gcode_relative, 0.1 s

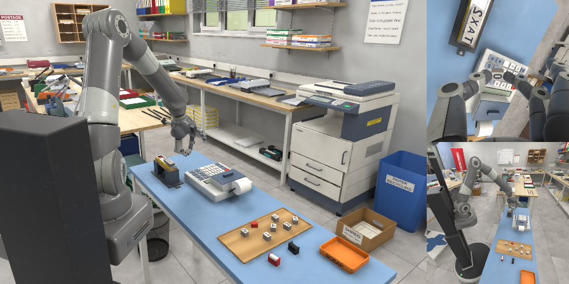R 659 36 175, 39 1 -92, 91 -19 38, 19, tips 0 -23 175, 30 95 176, 0 20 177, -30 94 176. Base. Camera -474 -505 694, 87 32 -36, 35 -94 0

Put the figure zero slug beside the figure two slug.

G91 G1 X3.8 Y23.6 Z-3.8 A0.9 B3.4 C-3.9 S4.2
M100 (middle) 0.0 -1.0 -1.0
